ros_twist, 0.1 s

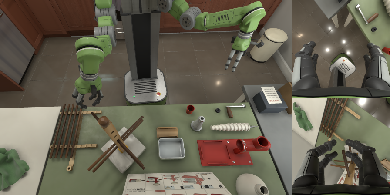R 613 -288 283, 17 -34 -93, -44 82 -38, 22, tips 19 -19 147, 18 19 147, -18 19 147, -18 -19 146. L 402 488 210, 15 13 -98, 71 -71 2, 126, tips 18 74 147, 18 -74 147, -18 -74 147, -18 74 147. Base. Camera 953 -60 854, -50 4 -86, 11 99 -2

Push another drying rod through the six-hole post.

right_twist: {linear: {x: -0.118, y: -0.122, z: -0.152}, angular: {x: 0.01, y: -0.02, z: -0.46}}
right_gripper: {position: 0.022}
right_thumb: {thumb_x: 0.000, thumb_y: 0.000, thumb_z: 0.000}
right_index: {index_x: 0.000, index_y: 0.000, index_z: 0.000}
right_middle: {middle_x: 0.000, middle_y: 0.000, middle_z: 0.000}
right_ring: {ring_x: 0.000, ring_y: 0.000, ring_z: 0.000}
left_twist: {linear: {x: 0.000, y: 0.000, z: 0.000}, angular: {x: 0.00, y: 0.00, z: 0.00}}
left_gripper: {position: 0.126}
left_thumb: {thumb_x: 0.000, thumb_y: 0.000, thumb_z: 0.000}
left_index: {index_x: 0.000, index_y: 0.000, index_z: 0.000}
left_middle: {middle_x: 0.000, middle_y: 0.000, middle_z: 0.000}
left_ring: {ring_x: 0.000, ring_y: 0.000, ring_z: 0.000}
cmd_vel: {linear: {x: 0.000, y: 0.000}, angular: {z: 0.00}}
